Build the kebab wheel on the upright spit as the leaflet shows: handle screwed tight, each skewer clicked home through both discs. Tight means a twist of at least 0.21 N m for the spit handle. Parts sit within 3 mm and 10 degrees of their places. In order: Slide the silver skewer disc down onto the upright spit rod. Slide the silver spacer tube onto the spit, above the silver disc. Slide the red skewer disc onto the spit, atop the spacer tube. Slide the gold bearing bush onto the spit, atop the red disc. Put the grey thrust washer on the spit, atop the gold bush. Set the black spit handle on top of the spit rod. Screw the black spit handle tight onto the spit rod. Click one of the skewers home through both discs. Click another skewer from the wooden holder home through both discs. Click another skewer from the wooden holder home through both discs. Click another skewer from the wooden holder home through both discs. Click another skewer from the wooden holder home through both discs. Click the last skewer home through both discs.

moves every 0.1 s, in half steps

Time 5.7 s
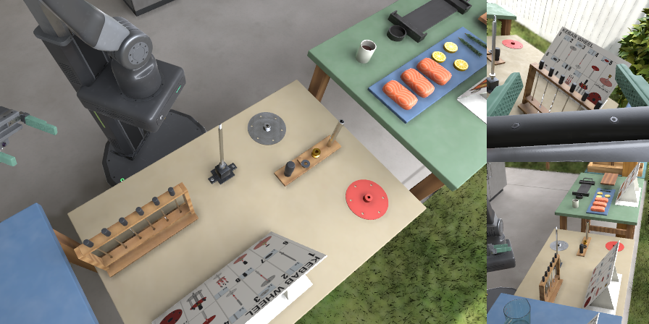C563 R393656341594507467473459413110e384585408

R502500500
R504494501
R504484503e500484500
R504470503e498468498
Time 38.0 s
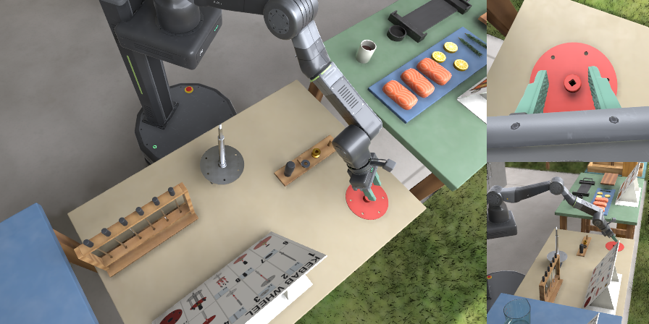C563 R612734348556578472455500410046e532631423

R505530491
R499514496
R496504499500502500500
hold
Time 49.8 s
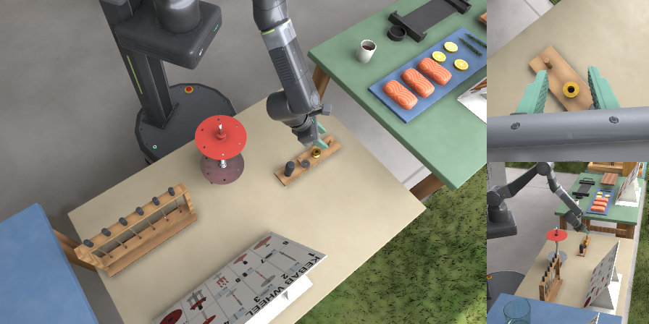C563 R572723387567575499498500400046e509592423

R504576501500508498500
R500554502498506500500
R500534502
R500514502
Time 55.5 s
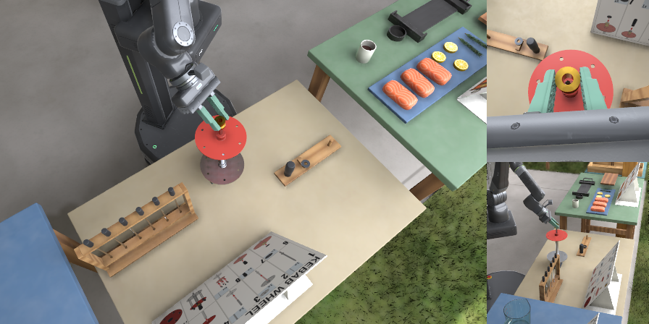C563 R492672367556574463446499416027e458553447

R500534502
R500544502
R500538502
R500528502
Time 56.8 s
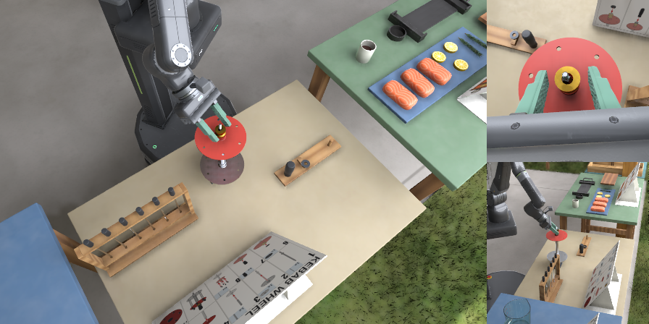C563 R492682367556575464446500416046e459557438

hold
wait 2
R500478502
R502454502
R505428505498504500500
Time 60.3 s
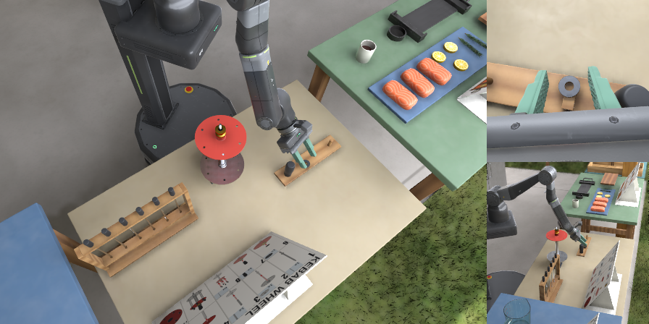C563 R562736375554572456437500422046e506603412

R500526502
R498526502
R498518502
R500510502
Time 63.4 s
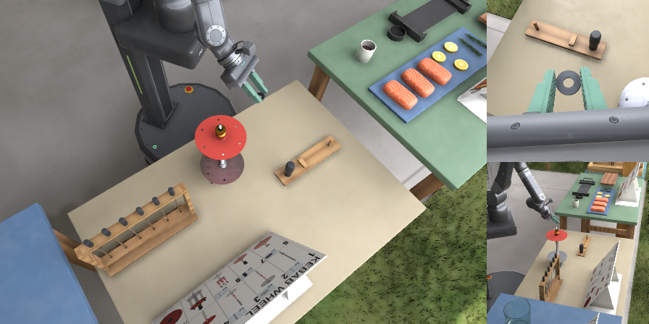C563 R518686401562571467453500412028e470555446

R433430449500508502500
R439434434500508502500
R445440425500508502500
R447442419500510502500
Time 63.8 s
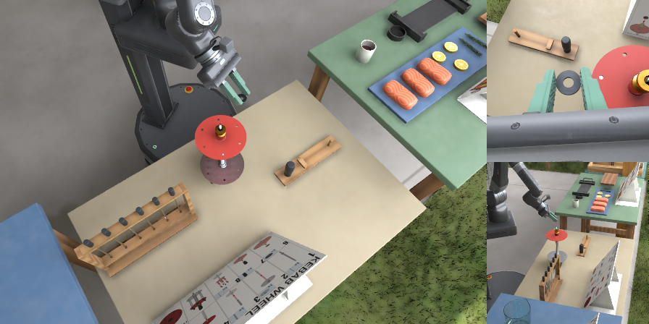C563 R504672387559572464448500415028e461549457

R447448419500510500500
R449456422500510500500
R456474431500510500500
R466494446
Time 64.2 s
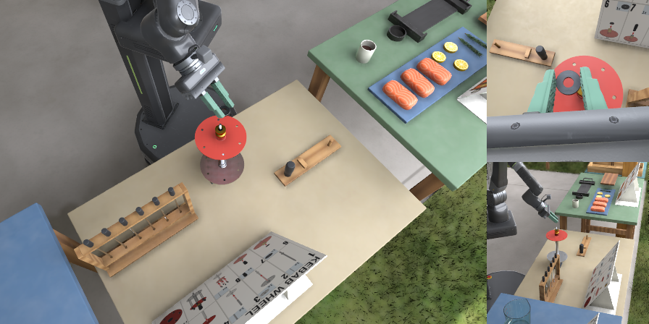C563 R494664371557572460442501418028e458549456

R479512466498504500500
R492524487
R498522500
hold
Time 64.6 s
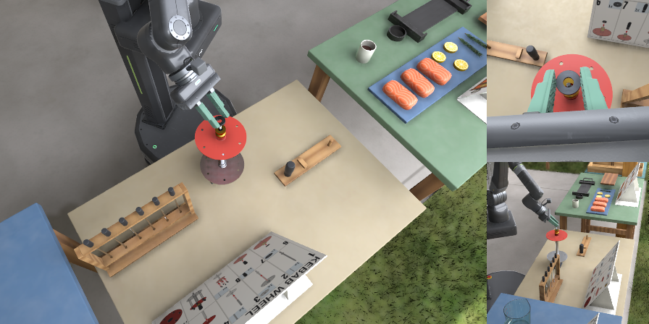C563 R492669367557572459441500419028e457552450

R500500502
hold
hold
R502504500500500502500
R504508501
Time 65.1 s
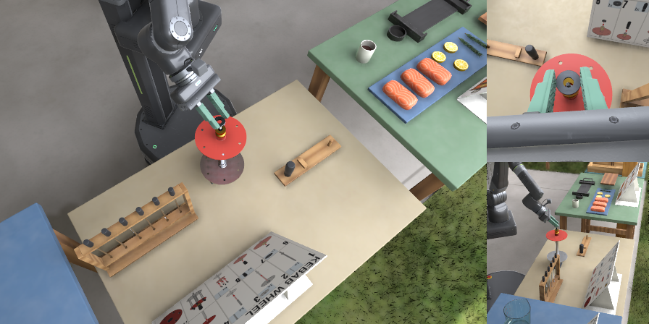C563 R492669367556572459441500419028e458552449

R504512503
R502516502
R500520502
R500522502
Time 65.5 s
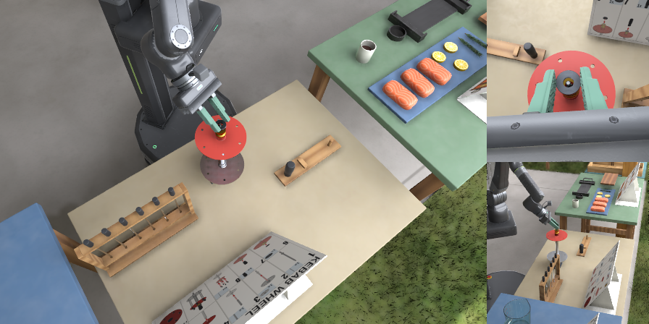C563 R493673367556572459441500419028e458553446

R500522502
R500520502
R500512502
hold
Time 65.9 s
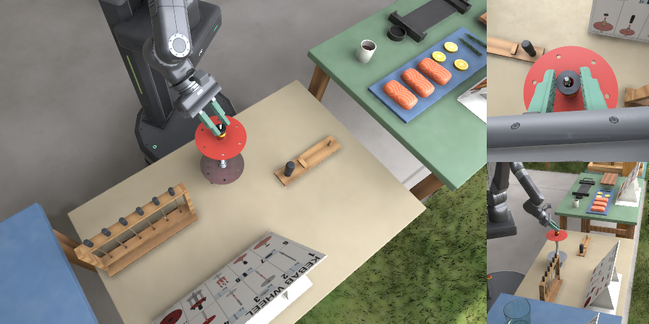C563 R492677367556572459441500419028e458555443

hold
hold
R500500502500500500518
hold
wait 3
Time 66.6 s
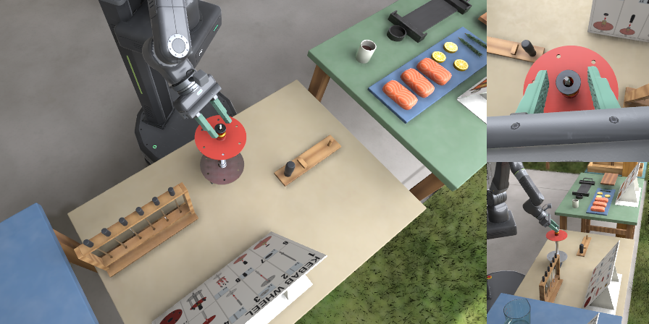C563 R492677367556572459441500419046e458555442

R502500502
hold
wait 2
R500478502
R502454502500498502500
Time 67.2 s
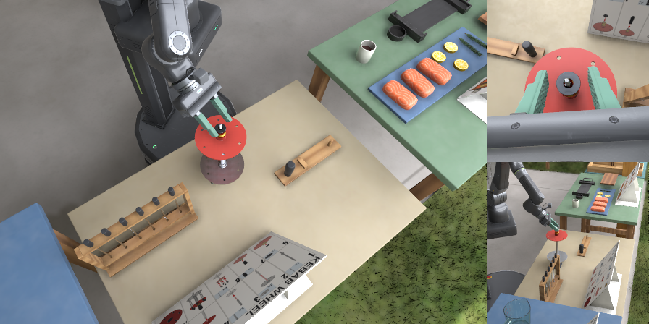C563 R492674367556572459441500419046e458554444

R505430505501488504500
R509418505505478509500
R519426507506472511500
R533446507506468511500
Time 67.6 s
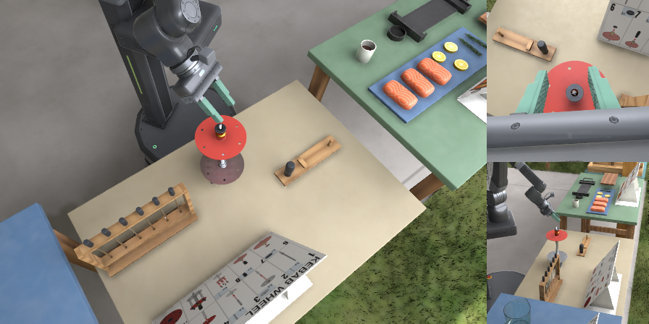C563 R496658368557577472456499410046e458550454

R546478505506466511500
R552504506504466511500
R550522505502466510500
R544530507502464512500
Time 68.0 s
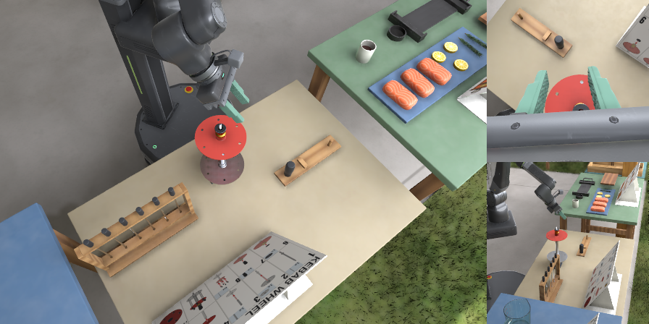C563 R506660369555583489481500402046e463552450

R540536506502464512500
R538536506500466512500
R533538507500466512500
R531538507500466512500
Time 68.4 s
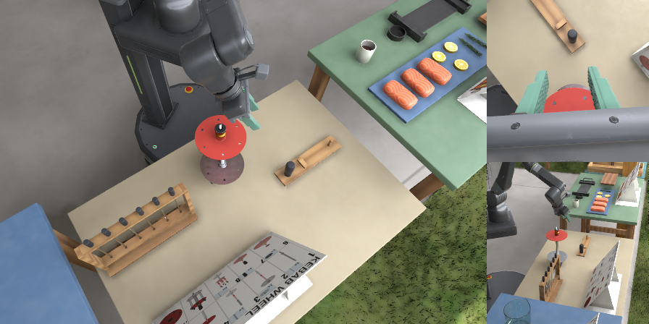C563 R514668370548588504508500400046e471558441

R530540504498466514500
R528540504496466514500
R528540504496466514500
R528540502496466514500
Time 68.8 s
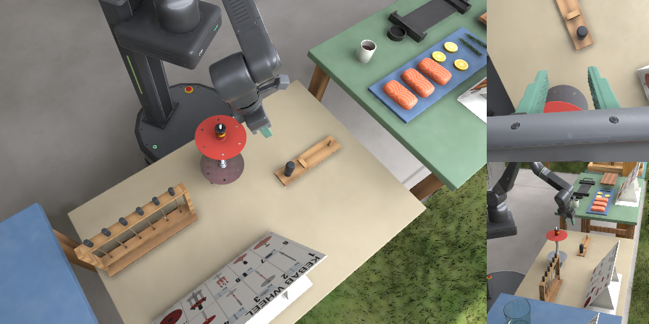C563 R521678370536593513534500406046e479564434

R526540504494466513500
R526540504492466511500
R526540502492466511500
R526542500492466511500
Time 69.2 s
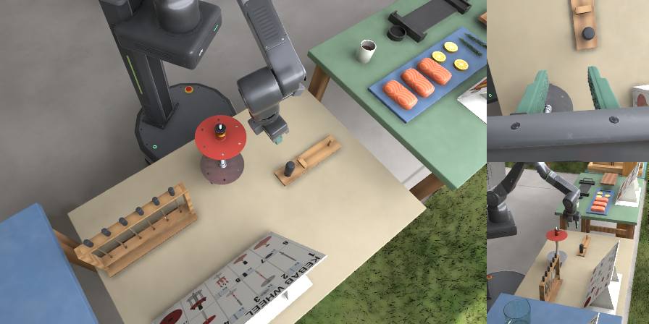C563 R527687370523596516558500418046e488571430

R528542500490466511500
R528542502490466511500
R528544502490466511500
R529546498489466508500
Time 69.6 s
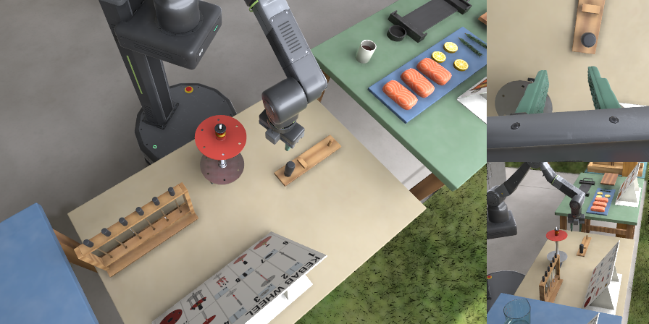C563 R533697370511598514577500436046e497578427

R531550499489466508500
R533552499487466508500
R535558499487466506500
R533562499487466504500
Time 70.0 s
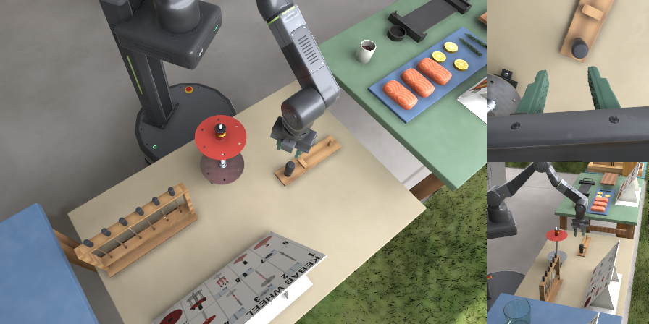C563 R541710369503600507591500459046e507587426

R529564498487470504500
R525560498490476502500
R514548500494484501500
R504534501496492501500
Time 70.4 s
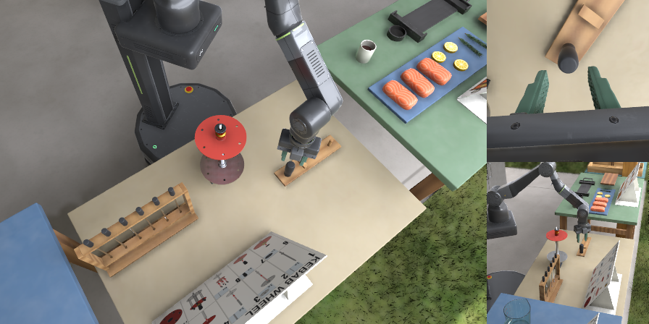C563 R545722368500600501597500474046e514596424

R500516502
R499504504
hold
hold
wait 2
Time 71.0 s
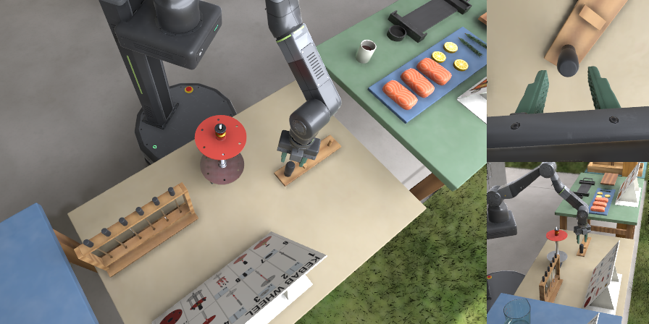C563 R545724368500600500597500474046e515597424

R500522502
R500546502
R500558502
R500554502
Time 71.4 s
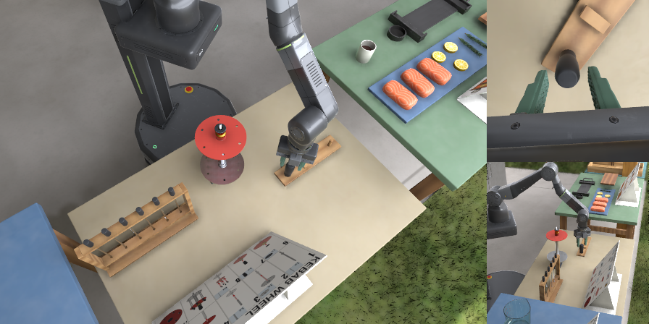C563 R546732368499600500597501474046e517603422

R498542502
R498528502
R500512502
hold
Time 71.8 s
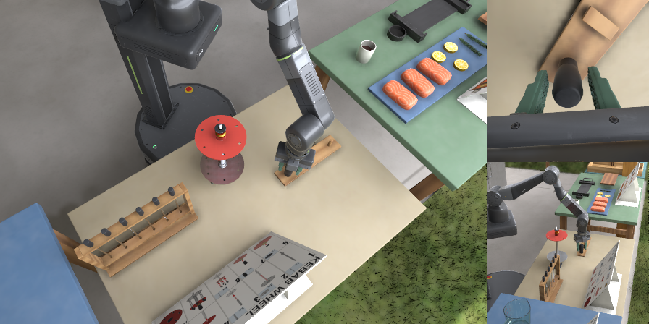C563 R545739368500600500597500474046e519608420

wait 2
R498498502500500500460
R498498502500500500460
R500498502500500500460
hold
R500498502500500500464
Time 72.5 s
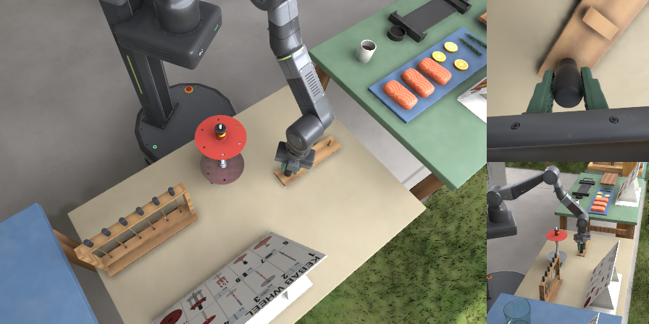C563 R546739368500600500597501474029e519608420

hold
R498486502
R498466502
R498438502500494498500
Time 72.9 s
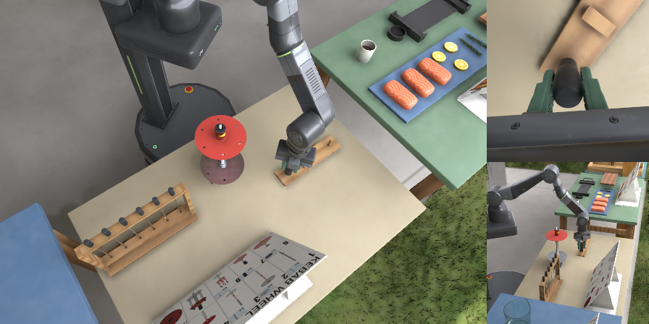C563 R545736368500600500597500474029e518606421

R495412503500482500500
R490398502500472500500
R481398503500466500500
R475404502500464500500
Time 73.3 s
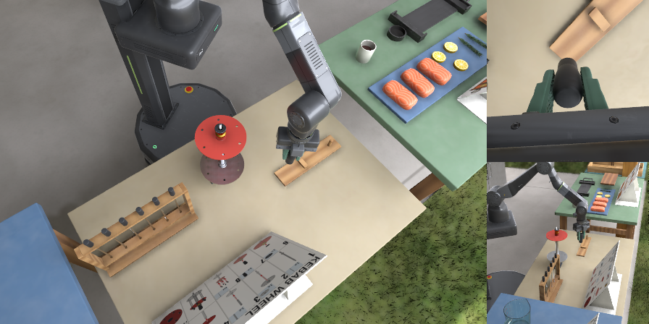C563 R542713368500600500600500497029e512591426

R469412501500462500500
R465418501500462502500
R461424502500462502500
R457428504500462500500
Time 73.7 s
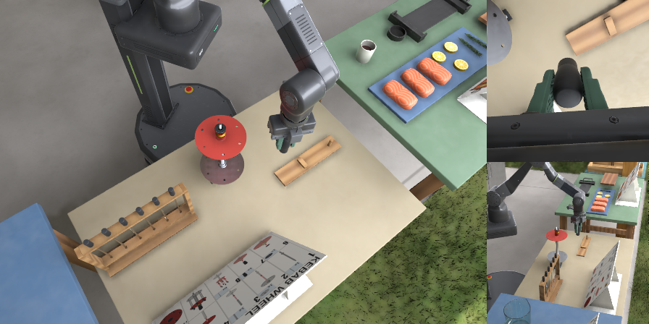C563 R535696368500600500597500526029e503579431

R453430503502462500500
R449432502502462500500
R445436502500462500500
R439436501500462502500
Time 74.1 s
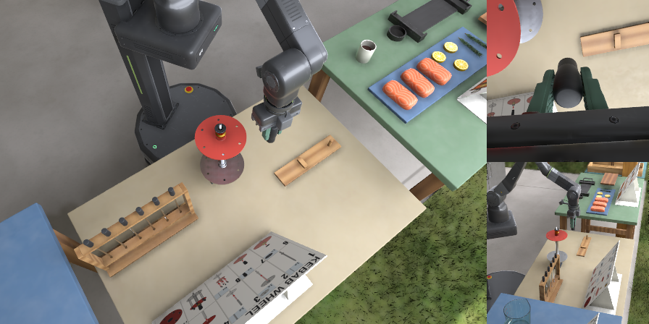C563 R523682368500600500585500553029e493569436

R433436502500462502500
R425434503500462500500
R419430504500464500500
R417434504500468500500
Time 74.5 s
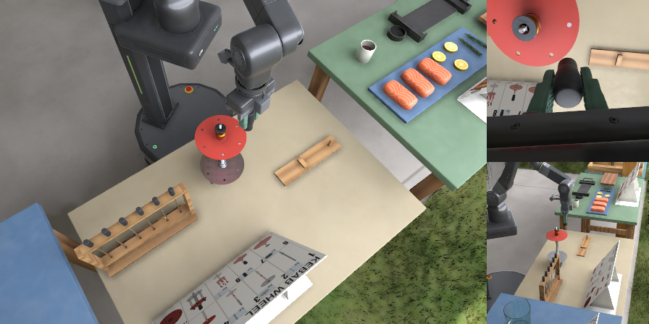C563 R506667368500600500567500575029e481560442

R417442504500476502500
R427458503500484502500
R443480502500490500500
R463504503500494500500
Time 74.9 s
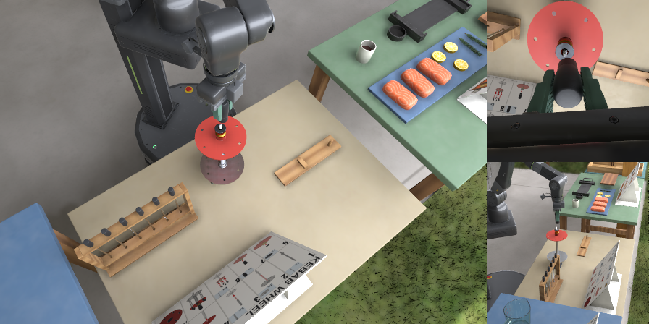C563 R492660368500600500557500582029e472555446

R484520502
R496520501
R500510502
hold
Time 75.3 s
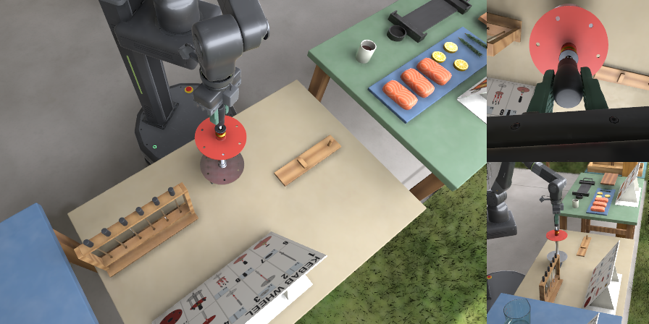C563 R491664368500600500557500582029e472556445

hold
R501502504
R501506504
R501512504
R500514502
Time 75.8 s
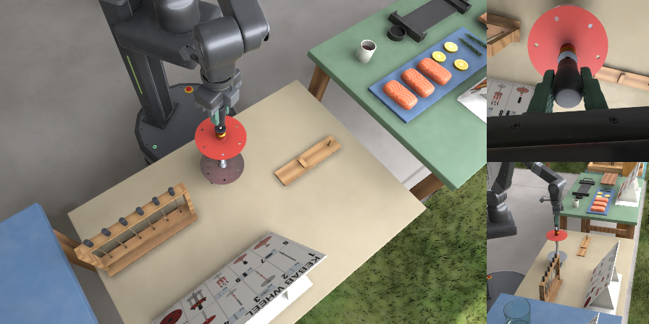C563 R491665368500600500557500582029e473556444

R500516502
R500516502
R500514502
R499512504
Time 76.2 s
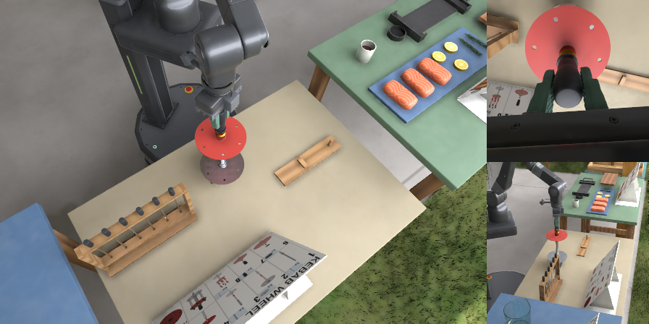C563 R491669368500600500557500582029e474557443

hold
hold
hold
R500504502500542500500
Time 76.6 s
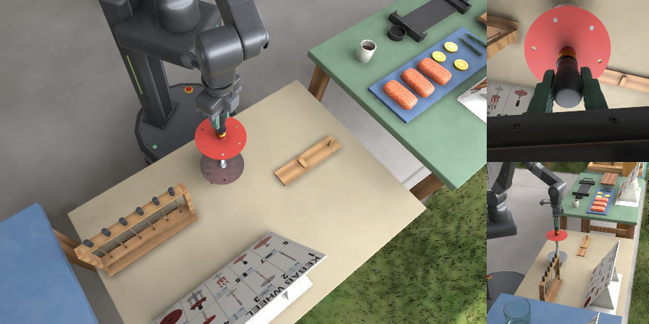C563 R491670369500600500557500582029e474558442

R500504502500584500500
R500504502500598500500
R500504502500600500500
R500504502500600502500
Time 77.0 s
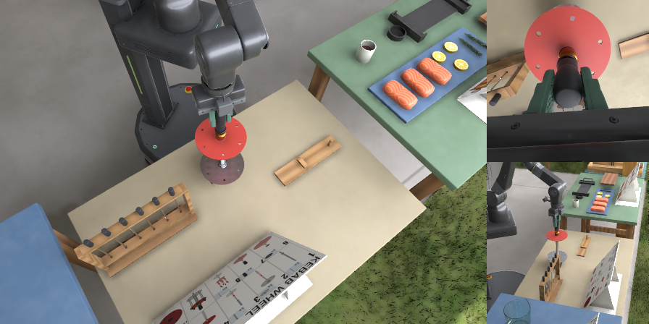C563 R491670368500600500593500537029e474558442

R498504502500602502500
R497504504500602500500
R497504504500600500500
R499504504500600502500
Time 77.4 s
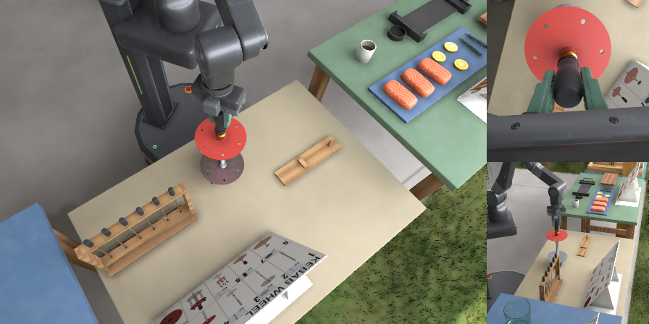C563 R491670368500600500589500454029e474558442

R499504504500602502500
R499504504500602500500
R497504504500600500500
R499504504500600500500
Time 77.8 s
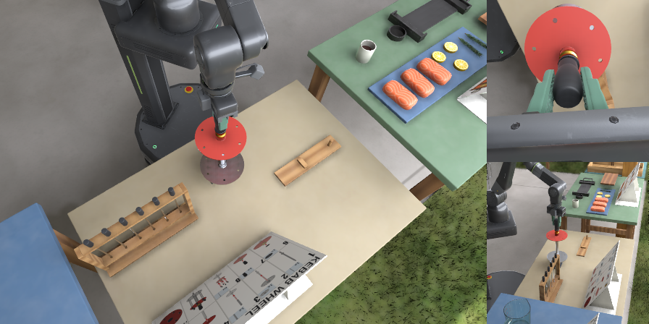C563 R491670368500600500532500405029e474558442

R499504504500602500500
R500504502500602500500
R500504502500600500500
R499504504500600500500
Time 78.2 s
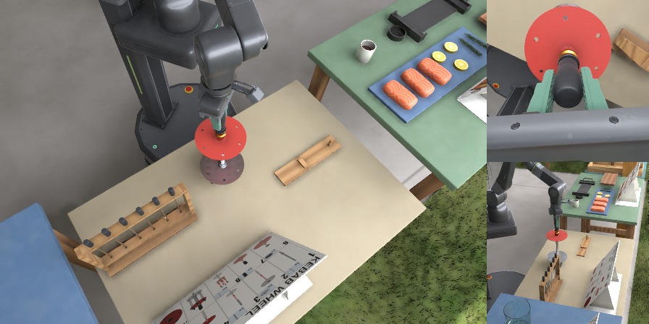C563 R491670368500600500458500409029e474558442

R499504504500594500500
R499504504500560500500
hold
hold
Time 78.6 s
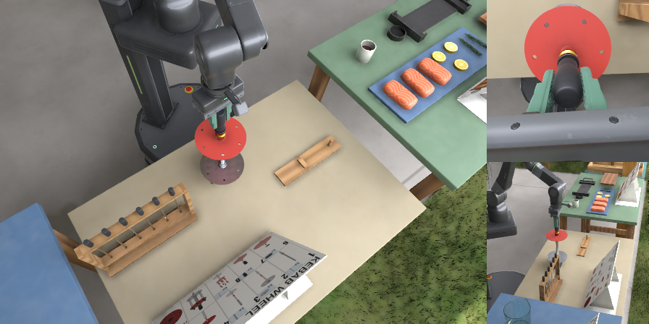C563 R491670368500600500423500437029e474558442

hold
R500504502500502500512
hold
R499504504500500500500
hold
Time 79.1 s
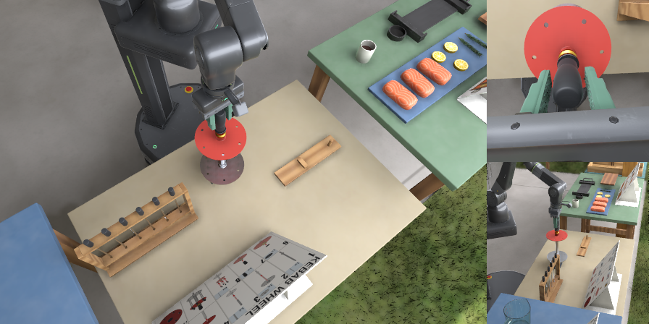C563 R491670368500600500422500437041e474558442

hold
hold
R500498502500476500500
R500498502500432500500
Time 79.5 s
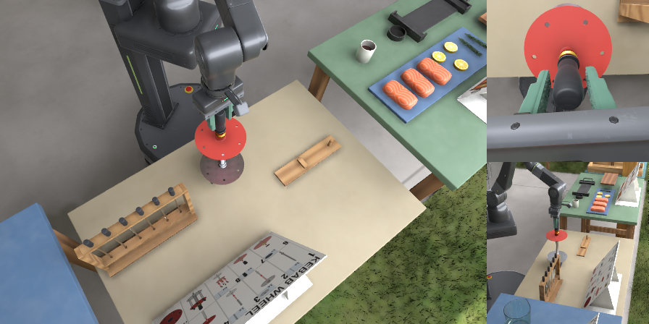C563 R491671368500600500427500432041e474558442

R500498502500400500500
R500498502500392500500
R500500502500392500500
R500500502500392500500
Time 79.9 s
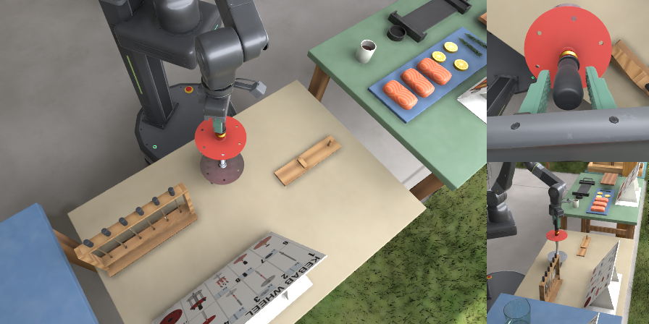C563 R491671368500600500497500400041e474558442

R499498504500390500500
R499498504500390500500
R500498502500392500500
R498498502502392500500
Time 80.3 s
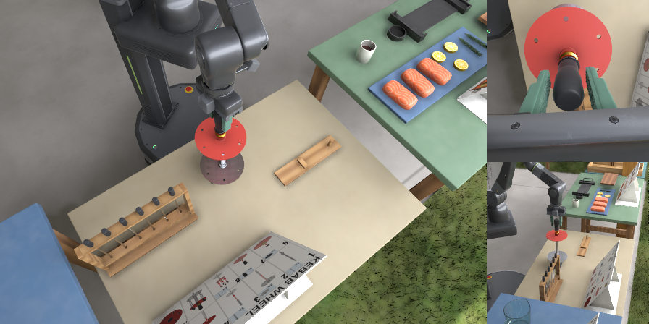C563 R491671368500600500565500424041e474558442

R498498502502392500500
R500500502500392500500
R500500502500392500500
R499498504500390500500
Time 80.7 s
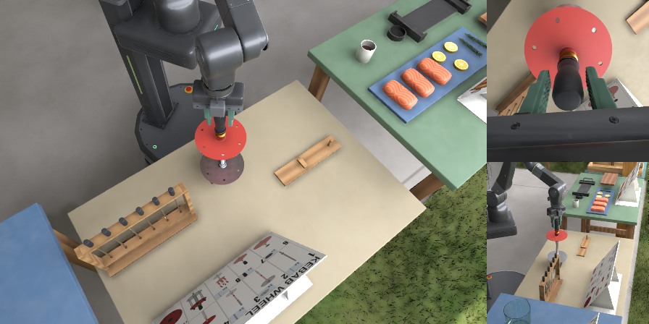C563 R491671368500600500600500506041e474558442

R499498504500390500500
R500498502500392500500
R500498502500392500500
R500498502500392500500
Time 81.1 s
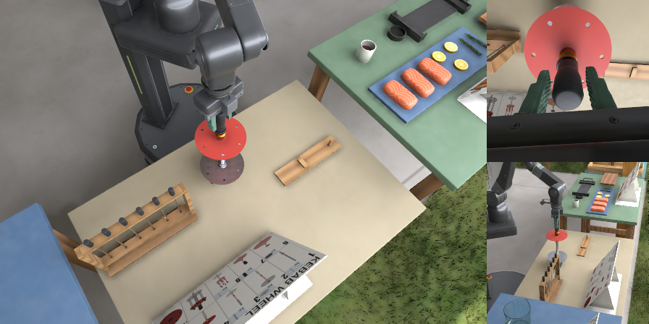C563 R491671368500600500562500578041e474558442

R500498502500392500500
R500500502500392500500
R499500504500390500500
R499498504500390500500
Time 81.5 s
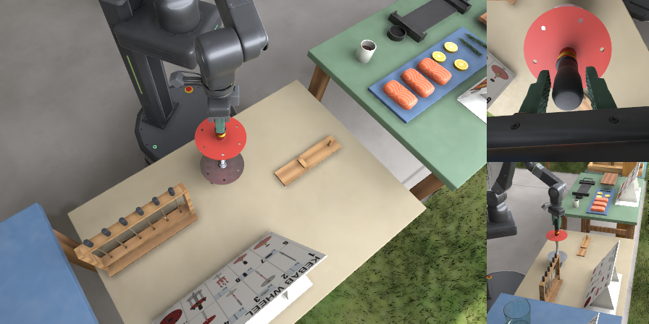C563 R491671368500600500484500599041e474558442

R500498502500392500500
R498498502500392500500
R498498502500392500500
R500498502500392500500
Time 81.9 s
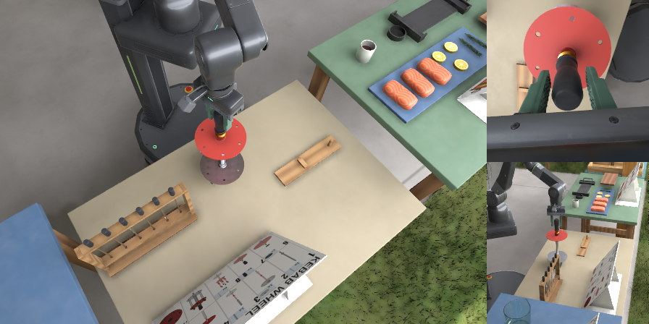C563 R491671368500600500417500555041e474558442

R500498502500392500500
R500498502500390500500
R499498504500416500500
R499500504500460500500
